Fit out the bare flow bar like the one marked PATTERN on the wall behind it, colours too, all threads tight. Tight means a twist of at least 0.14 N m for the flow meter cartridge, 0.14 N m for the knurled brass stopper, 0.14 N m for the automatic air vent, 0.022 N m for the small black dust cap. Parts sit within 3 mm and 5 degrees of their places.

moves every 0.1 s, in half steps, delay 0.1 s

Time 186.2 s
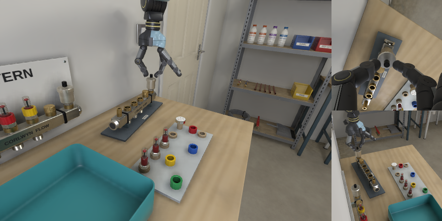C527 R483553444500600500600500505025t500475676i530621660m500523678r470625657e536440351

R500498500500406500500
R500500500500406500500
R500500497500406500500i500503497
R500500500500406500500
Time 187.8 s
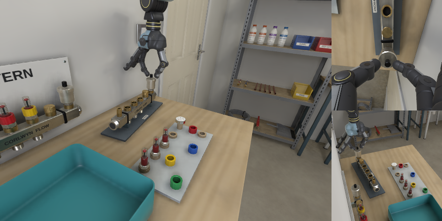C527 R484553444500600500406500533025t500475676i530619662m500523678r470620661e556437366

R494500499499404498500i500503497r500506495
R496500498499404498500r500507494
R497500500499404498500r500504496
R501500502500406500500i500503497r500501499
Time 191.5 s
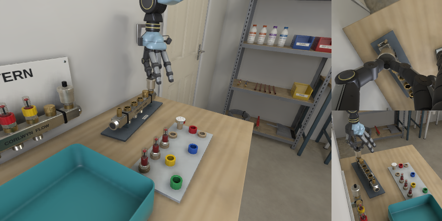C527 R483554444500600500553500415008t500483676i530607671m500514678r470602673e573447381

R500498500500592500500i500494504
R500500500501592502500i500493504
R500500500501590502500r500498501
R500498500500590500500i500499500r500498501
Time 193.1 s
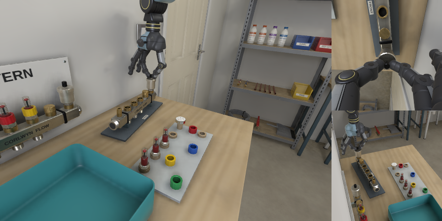C527 R483554444500600500417500555008t500483675i530595677m500515678r470595676e555438366

R502498499500596500500
R502498499502594499500
R502498499502594499500
R502498499500594500500
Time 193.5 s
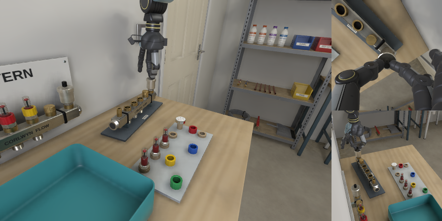C527 R483554444500600500471500596008t500483675i530595677m500515678r470595676e550438362

R502498499501594502500
R502498499501594502500
R502498499500596500500
R500498500500596500500
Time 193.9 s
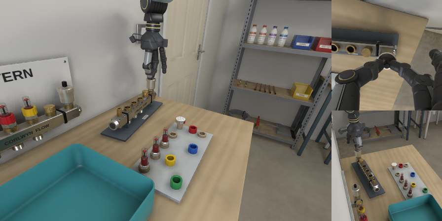C527 R483554444500600500539500592008t500483675i530595677m500515678r470595676e545438357

R500498500500594500500
R502498499500594500500
R502498499500594500500
R502498499502594499500
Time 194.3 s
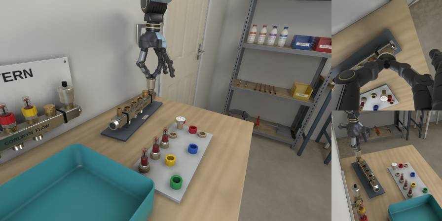C527 R483554444500600499589501546008t500483675i530595677m500514678r470595676e540439353

R500498500502594499500
R500498500500594500500
R501498502500596500500
R500498500502596499500
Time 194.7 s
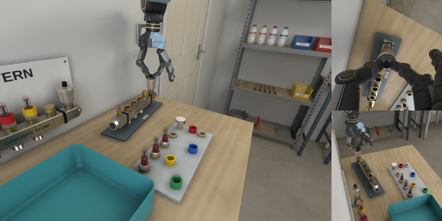C527 R483554444500600499598500480008t500483676i530595677m500514678r470595676e535442350

R500498500502594499500
R500498500501592502500
R501498502501586502500t500507497m500488495
R500496500502558499500t500503499m500495498
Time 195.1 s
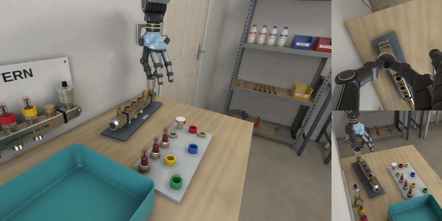C527 R483554444499600500563500423008t500483676i530595677m500514678r470595676e530444346

Rt500499500m500501500
R501498502500504500500
Rt500499500
Rt500499500m500500499
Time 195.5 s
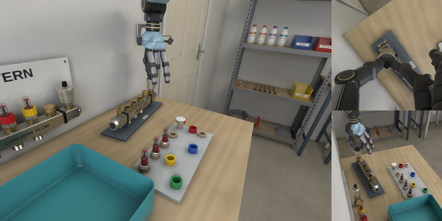C527 R483554444500600500549500413012t500482676i530595677m500517679r470595676e528445345

Rt500497500m500502500
Rt500494500i500509496m500507500r500508496
Ri500517491r500517491
Ri500521487m500504500r500517490
Ri500517488r500516489
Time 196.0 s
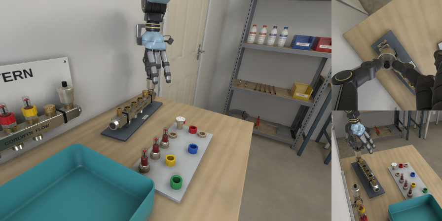C527 R483554444500600500549500413023t500476676i530606671m500522678r470606671e528445345

Ri500514489r500514489
Ri500509492r500511491
Ri500506495
Rr500504497
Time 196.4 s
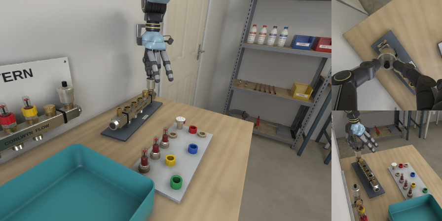C527 R483554444500600500549500413024t500475676i530622659m500523678r470621659e528445345

hold
hold
R500498500500464500500
R502496499500426500500
R502496499499408498500
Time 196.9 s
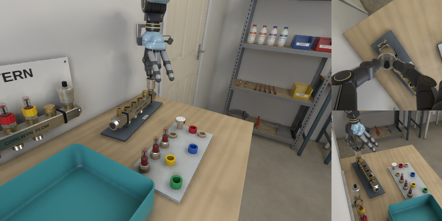C527 R483554444500600500556500417024t500475676i530625657m500523678r470624657e529445345

R502496499499406498500
R497496500500406500500
R500496500500406500500
R502498499500406500500
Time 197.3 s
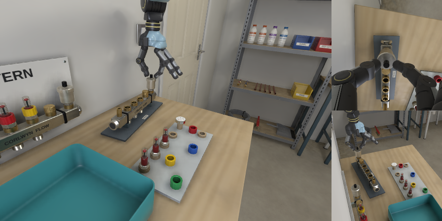C527 R483553444500600500596500471024t500475676i530624657m500523678r470624657e533442348

R500498500500406500500
R500498500500406500500
R500498500499406498500
R502500499499406498500
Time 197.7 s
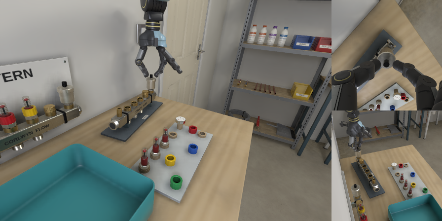C527 R483553444500600500592500538024t500475676i530624657m500523678r470624657e538439352

R500500500498404501500
R502500499498406501500
R500500500500406500500
R500500500500406500500
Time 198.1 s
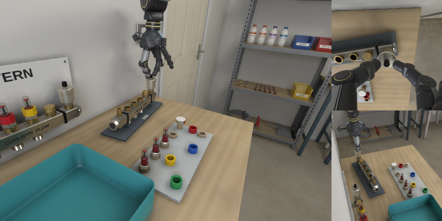C527 R483553444500600500547500588024t500475676i530624657m500523678r470624657e543438356

R500498500500406500500
R503498500499406498500
R500500500499406498500
R499502498500406500500
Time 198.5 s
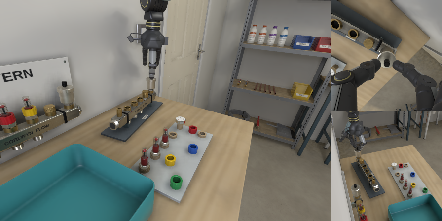C527 R483553444500600500480500598024t500475676i530624657m500523678r470624657e548437360

R500500500500406500500e532500526
R497498500498404501500
R496500501499404498500i500503497
R494502499499404498500i500507494
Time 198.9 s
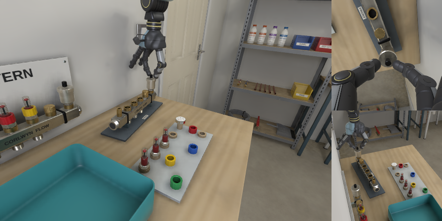C527 R484553444500600500423500563024t500475676i530619662m500523678r470624657e555437365

R496500498500404500500
R497498500500404500500i500502498
R497500500500404500500r500507494
R497500500499404498500r500506494
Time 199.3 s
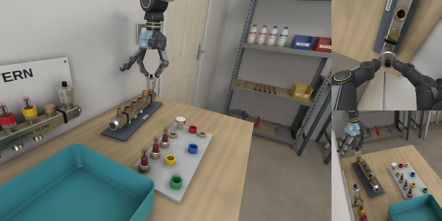C527 R484553444500600500400500500024t500475676i530625656m500523678r470620661e559438369

R501500502499404498500r500502498
R500502500500406500500
R500502500500406500500r500500501
R499500498500406500500
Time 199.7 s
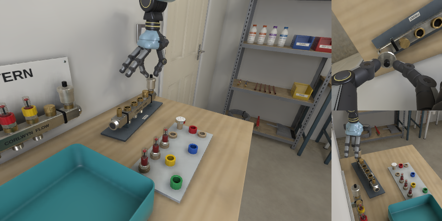C527 R483553444500600500423500436024t500475676i530625657m500523678r470625656e564440373

R500500500499406498500
R500502500499408498500
R500504500500410500500
R502504499498410501500
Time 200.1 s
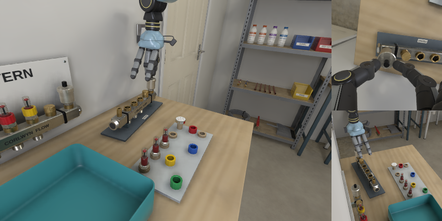C527 R483553444500600500481500402024t500475676i530625657m500523678r470625656e568442376

R502502499500410500500
R500502500500410500500
R499504498500410500500
R500504500500420500500
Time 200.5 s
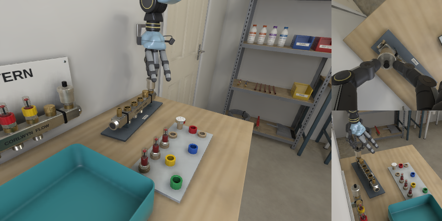C527 R483554444500600500545500411024t500475676i530625657m500523678r470625657e572445380

R500500500500452500500
hold
R500500500
Rt500503500m500497500
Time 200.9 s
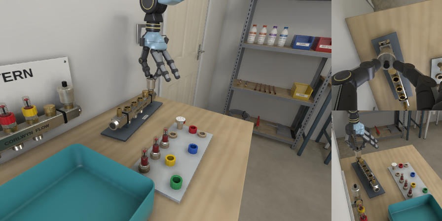C527 R483554444500600500575500434024t500475676i530625657m500523678r470625657e574447382

Rt500505500m500494500
Rt500505500m500499500
Rt500505500
Rt500505500m500500499
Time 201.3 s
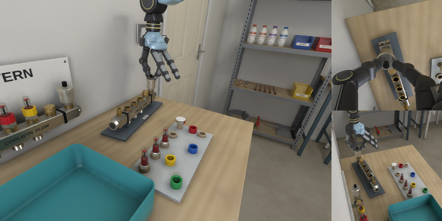C527 R484554444500600500575500434020t500479676i530625657m500522679r470625657e574447382

Rt500505500
Rt500502499m500494498r500499501
Rt500504498i500496504m500490497r500497503
Ri500493506r500495504
Ri500493506r500494505
Rt500505498i500495504m500493498r500495504
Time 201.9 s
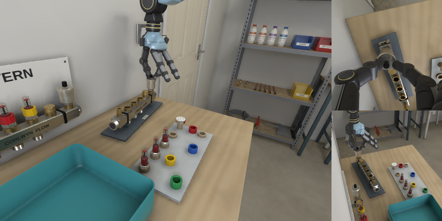C527 R484554444500600500575500433015t500481676i530622659m500519678r470623659e574447382

Ri500494504r500494505
Ri500495504r500494504
R500500500499510498500i500495504e500506503
R500500500499544498500i500496503
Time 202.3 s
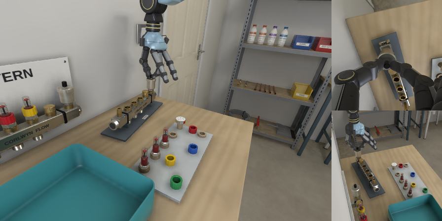C527 R483554444500600500575501433011t500482676i530615665m500516677r470615665e574447382

R500500500500574500500t500505499i500498501m500495499r500497502
R502500499500588500500t500505498i500498501m500494498r500495503
R502500499500590500500t500506498i500497502m500492497r500493504
R500502500500592500500t500508498i500494504m500491497r500493504
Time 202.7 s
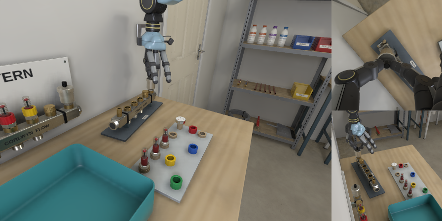C527 R483554444500600500539500408010t500482676i530611668m500515677r470611667e572446380

R500500500500592500500t500508497i500493504m500490496r500494504
R500500500500594500500t500508497i500494503m500489496r500494503
R500502500500594500500t500509497i500494503m500488496r500493504
R500500497500594500500i500493503m500488495r500493504
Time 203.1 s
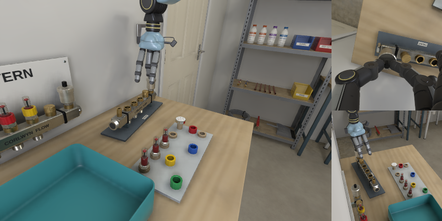C527 R483554444500600500473500404009t500484675i530604672m500515677r470603672e567442376

R502500499500594500500i500493503r500495503
R500502500500594500500
R500502500500594500500
R499502498500594500500i500498501m500487495r500498501e482494484
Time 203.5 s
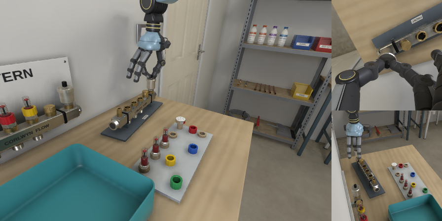C527 R483554444500600500418500443008t500484675i530597675m500515677r470597675e563440372

R499502498500594500500
R500502500500594500500
R500502500500594500500
R500502500500594500500
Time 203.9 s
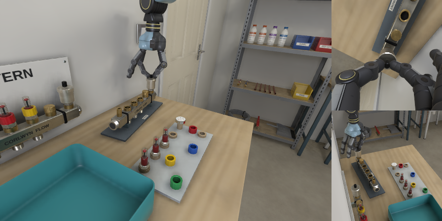C527 R483554444500600500400500507008t500484675i530595676m500515677r470595676e558439369

R500502500501594502500
R500502500501594502500
R500502500501594502500
R500502500500594500500
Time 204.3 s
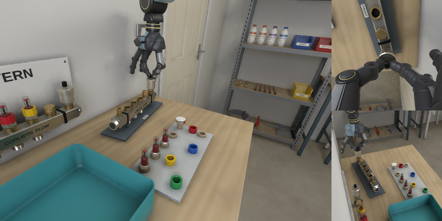C527 R483554444500600500427500568008t500484675i530595676m500515677r470595676e553438364

R500500500500594500500
R500500500501594502500
R500500500501594502500
R500500500501594502500
